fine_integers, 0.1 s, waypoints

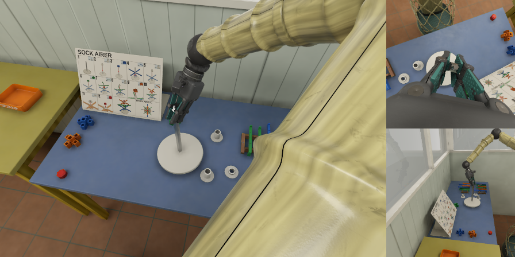R 689 -136 1017, -41 28 -87, 57 82 -1, 14. Camera 273 -302 1552, 58 14 -80, 25 -97 1
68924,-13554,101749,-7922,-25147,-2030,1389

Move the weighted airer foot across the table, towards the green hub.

69096,-13745,101037,-7761,-25153,-2018,39
